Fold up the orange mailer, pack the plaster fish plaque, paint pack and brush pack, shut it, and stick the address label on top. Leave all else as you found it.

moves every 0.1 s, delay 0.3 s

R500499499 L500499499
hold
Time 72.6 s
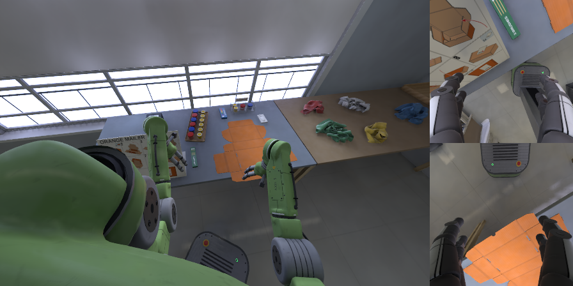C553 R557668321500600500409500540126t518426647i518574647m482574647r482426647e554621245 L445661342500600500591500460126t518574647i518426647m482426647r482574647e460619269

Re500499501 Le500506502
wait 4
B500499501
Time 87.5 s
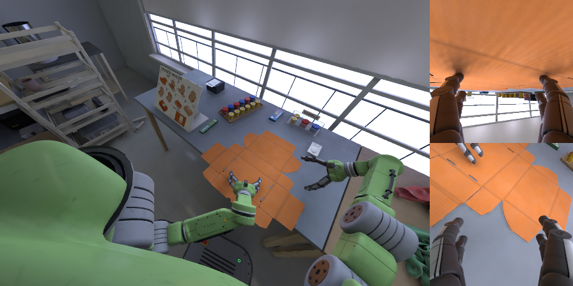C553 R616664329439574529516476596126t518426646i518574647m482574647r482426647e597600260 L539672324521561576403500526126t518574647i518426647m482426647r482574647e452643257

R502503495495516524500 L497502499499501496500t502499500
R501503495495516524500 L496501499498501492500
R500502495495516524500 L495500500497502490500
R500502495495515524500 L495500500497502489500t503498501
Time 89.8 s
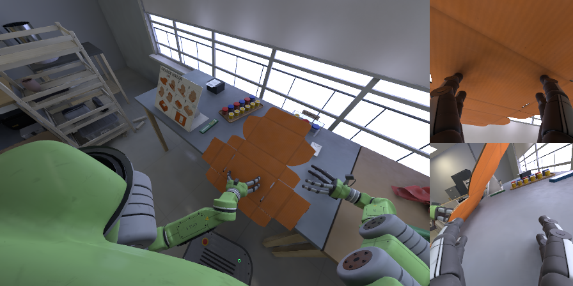C553 R619666326423516562563534570126t518426646i518574647m482574647r482426647e614609256 L537670324542556571409526533126t518575647i518425646m482426647r482574647e439640251

R469502528e466531502
R469502528e469528502 L501506501498501497500t504492502i500505502
R470501529e476518506
R470502528e480511508
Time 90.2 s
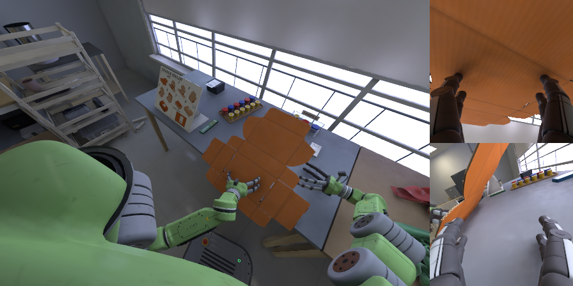C553 R612667332423517562563534570126t518426647i518574647m482574647r482426647e607613257 L537671324542556571409526533126t519575646i518425646m482426647r482574647e439640251

R470502528e483507510
R476500521500500500500e487505507
R486498509e490505501 Lt503491503i500505502
R496496502501500499500 L502507501499498500500
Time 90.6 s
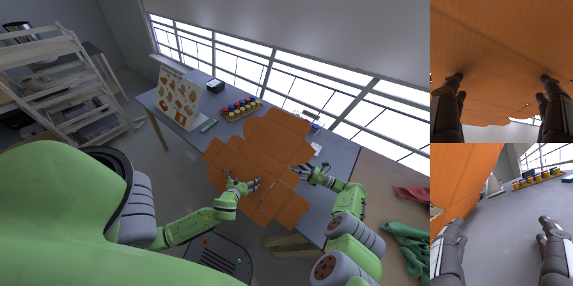C553 R600667343423517562563534570126t518426647i518574647m482574647r482426647e597621259 L537670324543557571410526534126t519575646i518425646m482426647r482574647e439640250

R502496501504500497500 L503508501500495505500t503491503
R504498503506500495500 L505509501500494509500t503491503i500506502
R504500504506500495500 L505509501500495510500
R503501504506500495500 L504509502501496510500
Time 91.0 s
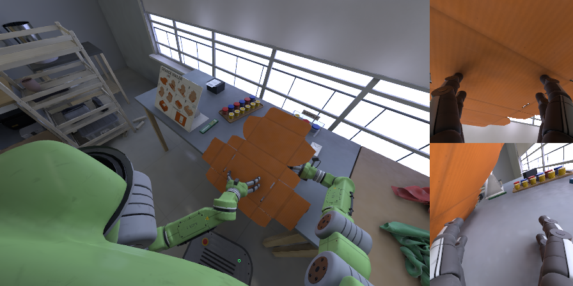C553 R593666348423517562563533570126t518426647i518574647m482574647r482426647e593623260 L537670324541557571409525533126t519575646i518425646m482426647r482574647e440640251

R503503503506500494500 L504510502502496512500t501495502i500506502
R502505503507501494500t502496499 L504511502503497514500t501497501
R502506502507501494500t502496498 L503511501503498515500t500499501
R500507500507500494500t502495498 L502512501504498515500
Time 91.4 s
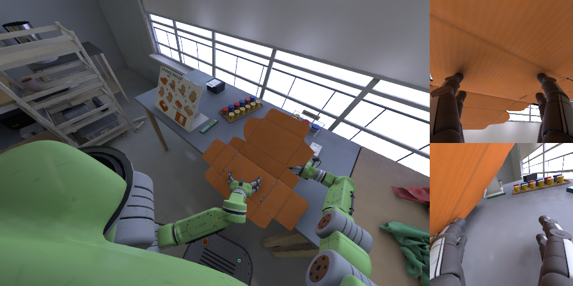C553 R595666350424517563565522573126t517429648i518574647m482574647r482426647e593623261 L538671324530560574405514527126t521570648i518426646m482426647r482574647e446642255

R498507498506500494500t503494497 L501512501504499515500t499502500
R495503494506500495500t503493497 L500510501503500512500t499503499
R492496491505500495500 L498510501501500507500t498503498
R489492488506500494500t500492497 L497512501t498503498
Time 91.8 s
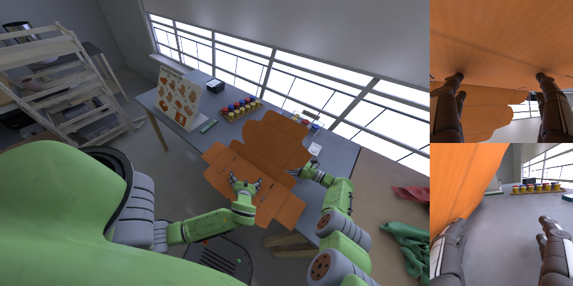C553 R595669350426517565567507574126t517429648i518574647m482574647r482426647e593624261 L539672324520561576403500525126t521569649i518426646m482426647r482574647e452642257

R487489487508500492500t499491497 L497512501500499504500t499503499
R487485486512500489500t499490496 L497511501500500504500i500504502
R487484486516499486500t498491496 L497511501500500504500
R486484485518499484500 L497510501501500504500
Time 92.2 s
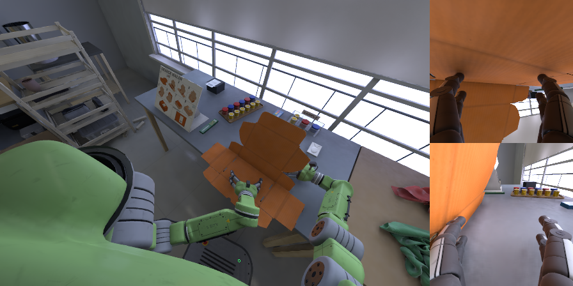C553 R593668348428518567567496574126t520429648i518574647m482574647r482426647e588629255 L540672324518561577403496526126t519572647i518427646m482426647r482574647e454643258

R485485484520499482500
R484487482521499481500 Li500504502
R484489482522499481500t499494498
R483492481522499481500
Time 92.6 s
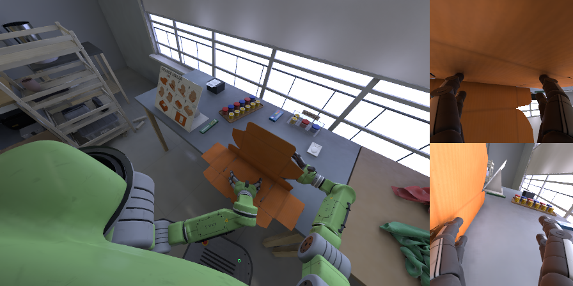C553 R588661343431517570564469570126t519425646i518574647m482574647r482426647e578635245 L540672324520561576403500526126t519574647i518426647m482426647r482574647e453643257

R483494481522499481500t499495498
R485496483519500483500
R488499487514500487500t499497499 Lt500500499
R493501492508499493500
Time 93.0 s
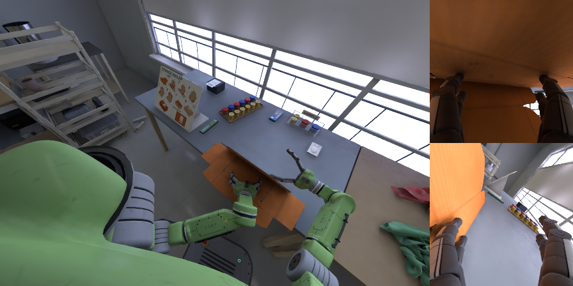C553 R582656336435513575550434555126t519424646i518574647m482574647r482426647e569639235 L540672324520561577403500526126t518574647i518426647m482426647r482574647e453643257

R496503497504499497500
hold
Rt500493497 Li500503501
Lt500500501
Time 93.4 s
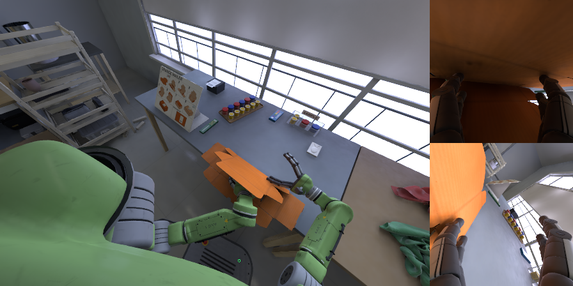C553 R578654331437509577536415540126t517427647i518574647m482574647r482426647e562641229 L540672324520561577403500526126t518574646i518426647m482426647r482574647e453643258

Rt501492496
hold
Rt501491496
hold
Rt501491496
hold
Rt501491496
Rt501490496 L498509501
